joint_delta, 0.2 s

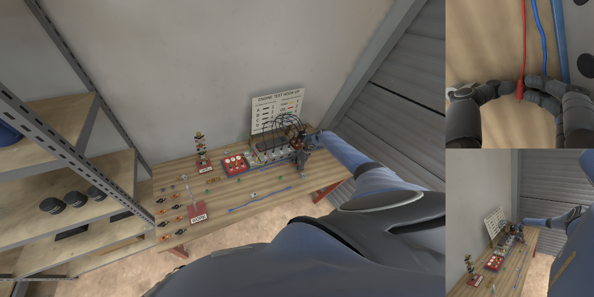R joints 19 55 -21 51 -69 -27 78, 595 -837 -6, 0 0 -100, 94 -34 0, 15, tips 0 -20 158, 15 18 159, -15 18 160. Torso joints 927. Base. Camera 129 -36 1012, 62 -21 -75, -33 -94 -1

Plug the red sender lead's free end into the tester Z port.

R500500500500501500499494t500502501i500496501m500497501 B500500500
